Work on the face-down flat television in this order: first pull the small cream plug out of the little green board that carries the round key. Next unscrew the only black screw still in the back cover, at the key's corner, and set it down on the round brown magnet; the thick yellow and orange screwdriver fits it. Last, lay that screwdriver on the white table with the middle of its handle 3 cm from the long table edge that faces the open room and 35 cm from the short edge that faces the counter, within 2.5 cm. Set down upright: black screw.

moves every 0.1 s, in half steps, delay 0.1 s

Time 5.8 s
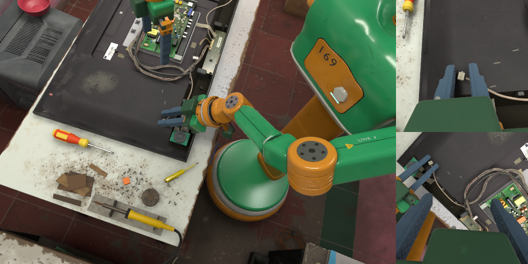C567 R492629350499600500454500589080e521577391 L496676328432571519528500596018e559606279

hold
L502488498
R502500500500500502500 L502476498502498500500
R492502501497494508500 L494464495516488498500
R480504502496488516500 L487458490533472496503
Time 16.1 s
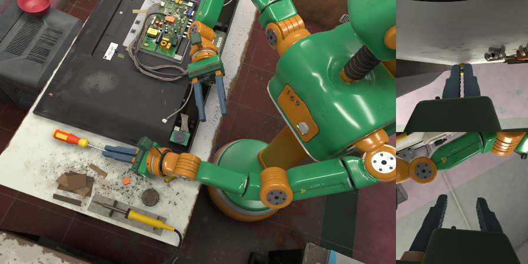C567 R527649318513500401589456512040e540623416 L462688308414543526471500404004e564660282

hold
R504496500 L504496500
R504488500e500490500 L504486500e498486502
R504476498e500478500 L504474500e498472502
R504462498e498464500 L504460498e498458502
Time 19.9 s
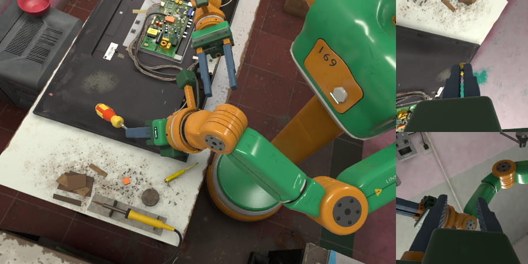C567 R526626320513499401590457512040e541602418 L487634299444579523418447482004e564600263

R502552504 L567474494449576486500
R502546498502500502500 L568476500453580485500
R503536492 L568480506460578483500
R506526485 L567484510464582480500
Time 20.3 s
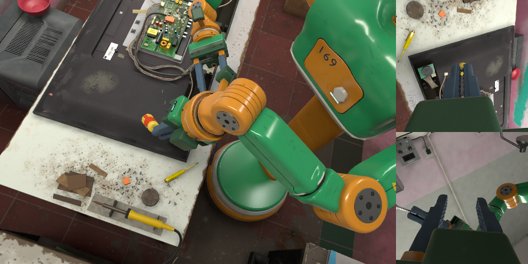C567 R526637321513499401590458512040e544612416 L502629299466593516423463551004e563591264

R506518481 L567484512469584476500
R506510481 L565486514471582476500
R506508481 L561486513472578479500e491458539
R506506483 L553488510476568479500e498456536
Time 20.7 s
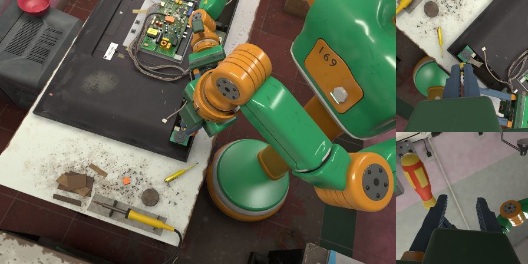C567 R527640317513500401590458512040e544617414 L514626301490599508461488591004e561584271

R506504487 L542490505484552484500e499462528
R503502490500500500500 L530494503489534489500e502472520
R503502494 L518498500494518495500e499484512
Le499492506
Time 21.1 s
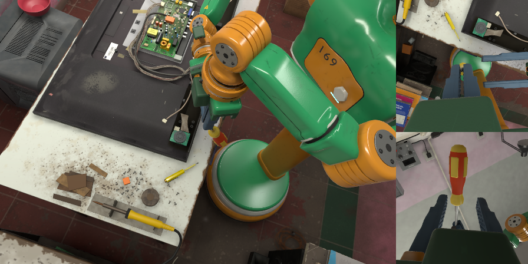C567 R527641315513500401590458512040e544619413 L520624302500600500487500599004e562577275

hold
hold
R505500489 L502498500500500500500
R507502475500500502500
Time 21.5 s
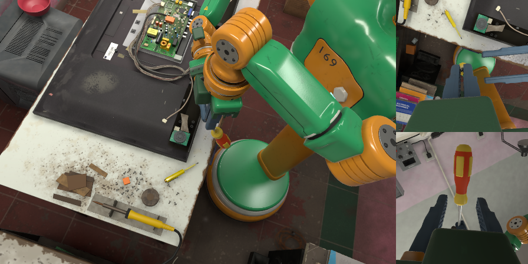C567 R527641314513500401590458512040e543620413 L520624302500600500487500599004e562577275

R507502459500500504500 L504500498
R508502449502500504500
R509500453502500504500
R508500467
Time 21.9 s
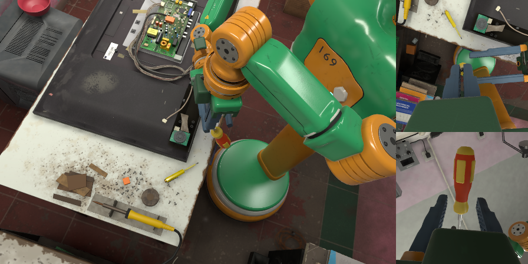C567 R528641304513500401591460512040e541625407 L520624302500600500487500599004e562577275

R506500485500500502500
R503500494
hold
hold
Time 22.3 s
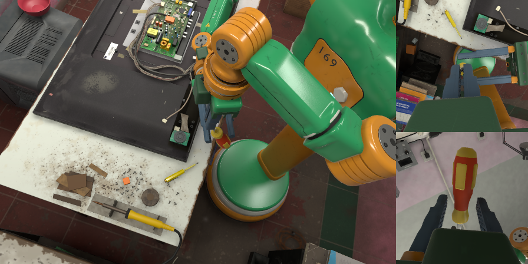C567 R528641302513500401591461512040e541626406 L520624302500600500487500599004e562577275

hold
R504500498500500500460
hold
hold
hold
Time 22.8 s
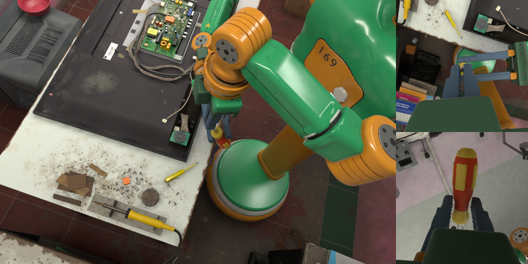C567 R528641302513500401591461512017e541626406 L520624302500600500487500599004e562577275

R502500500 L502500500500500500500
hold
hold
L504498498
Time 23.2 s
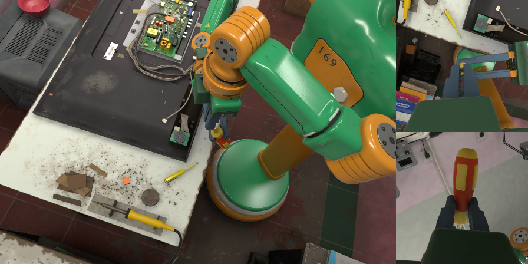C567 R528641302513500401591461512017e541627406 L520624302500600500487500599004e562577275

hold
hold
hold
L504500498500500500540
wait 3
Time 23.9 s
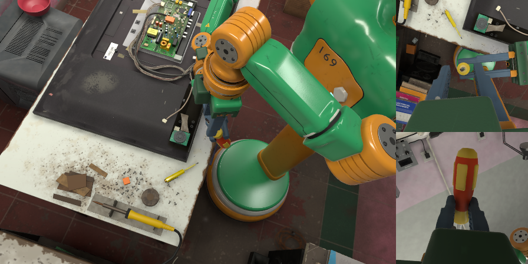C567 R528642302513500401591461512017e541626406 L520624302500600500487500599044e562577275

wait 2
R504498500500500496500
R504500500502500486500 L506500501
R502500498504500466500 L508502501
R502500498509500443500 L510504499
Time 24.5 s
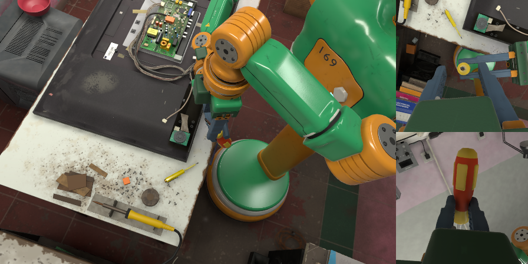C567 R528642302513500401586450511017e540626406 L520624303500600500487500599044e562577275

R504500498511498421500 L512504499
R504500498513498405500 L516504500
R502498498512498395500 L520506500
R504500500514498393500 L522510501
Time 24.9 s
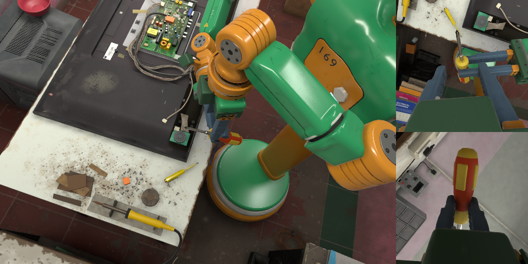C567 R528641302513500401537407505017e538623406 L523625303500600500487500599044e562578272

R504500500514498393500 L522514501
R504500498515500391500 L520518500
R502500498515500391500 L518522500
R502500500515498391500 L516522500
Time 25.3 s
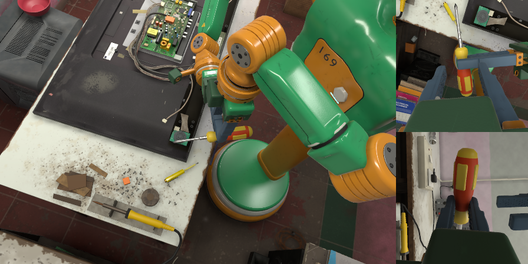C567 R528642302512500401461408495017e535620405 L526629303499600500487500599044e563579269

R504500500514498393500 L512518499
R504500498515498391500 L510516501
R504500498514498397500 L510514501
R502500500512498411500 L508510499
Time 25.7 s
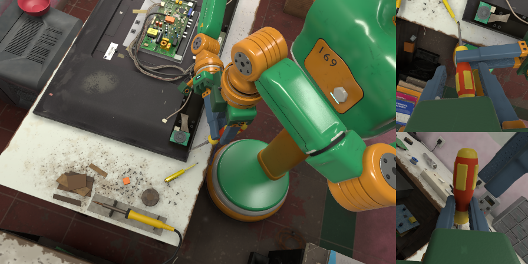C567 R528642302513500401412454489017e532618405 L528632303500600500487500599044e563581267

R504500500510500431500 L506508499
R504498498505500454500 L506506501
R504498498503500474500
hold
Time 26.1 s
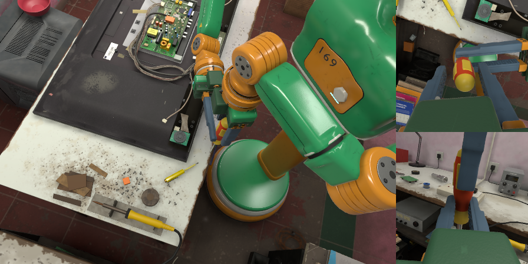C567 R528641302513500401401497487017e532617404 L528634303500600500487500599044e563582267

hold
hold
L502502498498500498495
L500504500496500496490
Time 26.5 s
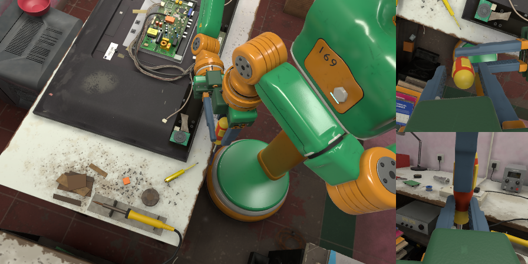C567 R528641302513500401401500487017e532617404 L528634303501600499487501599044e563582267

L500506502496500496500
L502504500496500498500
L502502498
L502500498498500500500
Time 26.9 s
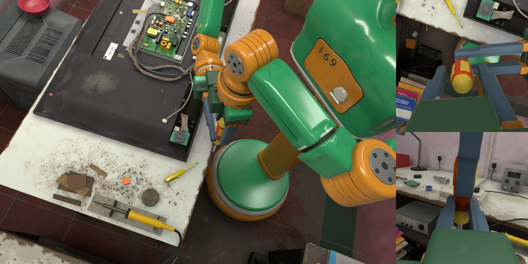C567 R528641303513500401401500487017e532617404 L528635304503600497487503599034e562582269

hold
L504500500
hold
L504500500500500500466
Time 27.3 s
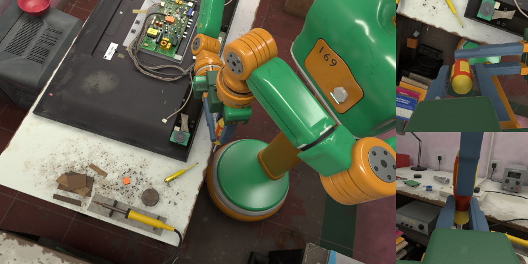C567 R528641302513500401401500487017e532617404 L528635304503600497487504599034e562582270

hold
L502500498
hold
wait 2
R504500498500500500525
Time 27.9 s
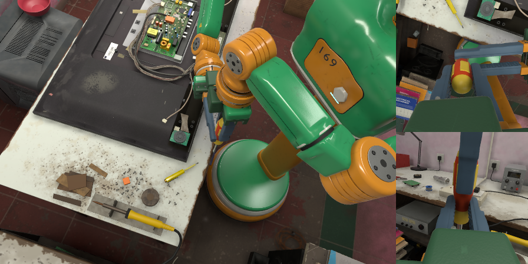C567 R528641302513500401401500487017e532617404 L528635304503600497487504599025e562582270

hold
hold
R502500500
R502500504
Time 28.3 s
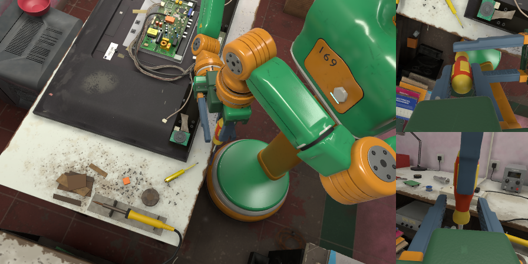C567 R528642303513500401401500487042e532617404 L528635304503600497487504599025e562582270

R501500510
R499500524 L500500500
R495498540 L492504499502504502500
R482498552 L478512501502510502500
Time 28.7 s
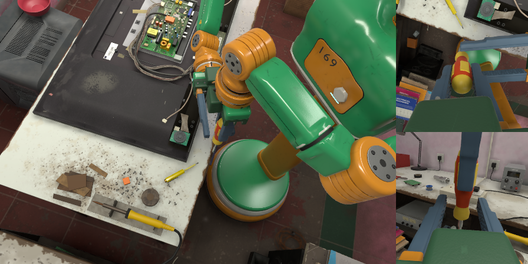C567 R527641307512501401401500488042e533614407 L527636304503600497488503599025e562582270

R461498556 L461518504504516502500
R448496550 L447528504504518504500
R449496538 L441542503503520506500
R461496524 L451548502503516506500
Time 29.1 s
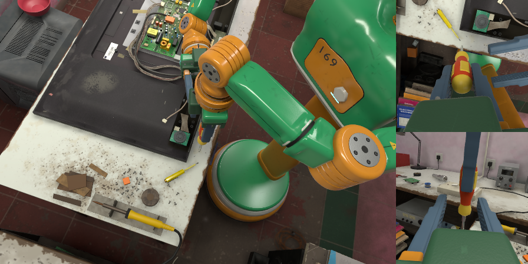C567 R518641318513501401401500487042e534610410 L517642304502600499501501600025e559587277

R474498513 L470548503
R487498507 L486542500
L496530500
R500498500 L498518500
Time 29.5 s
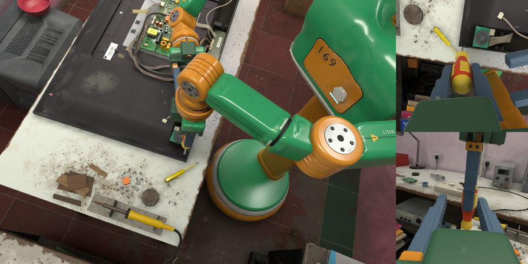C567 R514641320513501401401500487042e533609410 L512651305501600500504500600025e557591281

hold
hold
L504498498
hold
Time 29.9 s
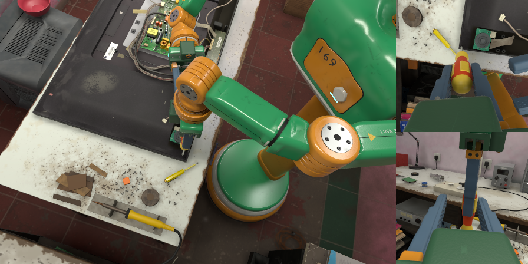C567 R514641320513501401401500487042e533609410 L512651305500600500504500600025e557592281

L506500499500502500500
L508502499500506500500
L510508497500512502500
L513512495500518502500
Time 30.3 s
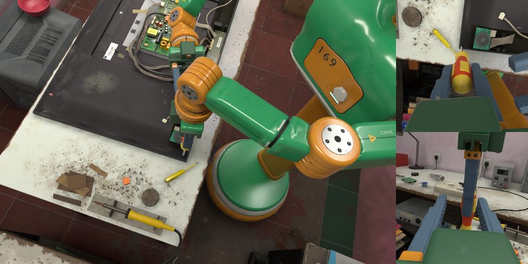C567 R514641320513501401401500487042e533610410 L512653305499600500510500599025e558592280

L515512496500518500500
L512508497500514500500
L508508499500508500500
L504508498
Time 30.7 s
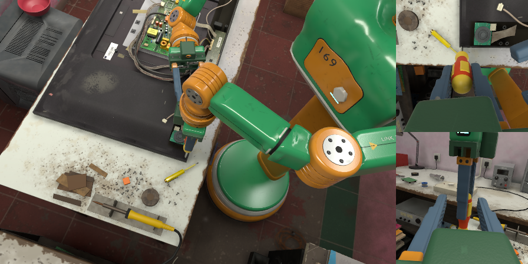C567 R514641320513501401401500487042e533610410 L514654304500600500518500598025e558593277

L504510498
L504512498
L504510498
hold
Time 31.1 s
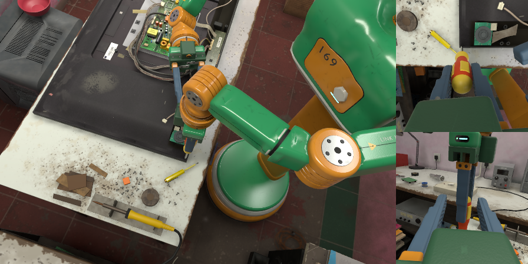C567 R514640320513500401401500487042e533609409 L514656304499600500519501598025e558594277

L502510498
hold
hold
L502514498
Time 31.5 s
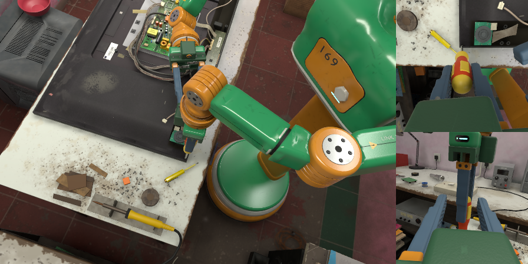C567 R514641320513500401401500487042e533610409 L514656304499600500519500598025e558594278

L502516498502498500500
L502516498502478498500
L500516498500452498500
L500516500500418496500
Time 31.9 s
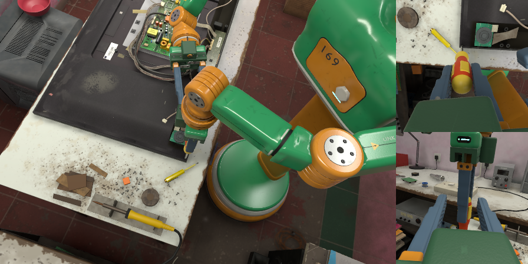C567 R514640320513500401401500487042e533610409 L514656304499600500503500600025e558594278

L502516498502394496500
L502516498502382498500
L502516496502378498500
L500516496500380498500
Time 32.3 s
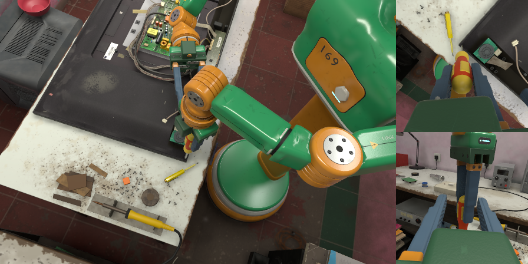C567 R514640320513500401401500487042e533610409 L514656304499600500432499573025e558594277

L502516496500380496500
L502516496500380496500
L502516496500380496500
L502516496500378496500
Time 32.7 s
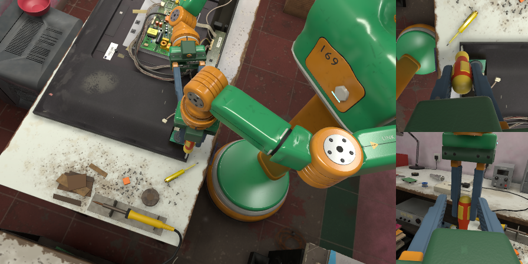C567 R514641321513500401401500487042e533610409 L514656304499600501400499497025e558594277

L504516496500380496500
L504516496500380496500
L504516496500380496500
L504516496501378494500
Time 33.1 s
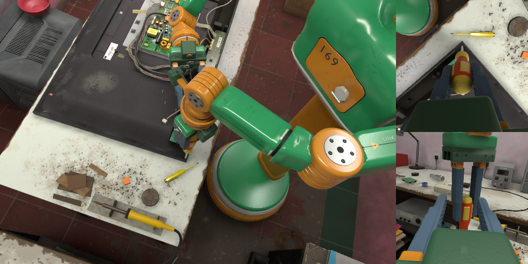C567 R514640320513500401401500487042e533610409 L514656304498600501445500417025e558594277

L506516497501380494500
L506516499501380494500
L506516499500382496500
L506516499500380496500
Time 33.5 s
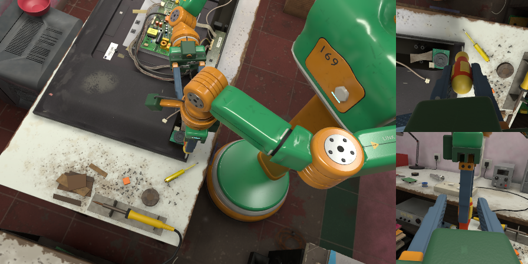C567 R514640320513500401401500487042e533610409 L514656304498600500526501403025e558593277

L504516498500380496500
L504516498503380494500
L504516498502380496500
L504516498502380496500
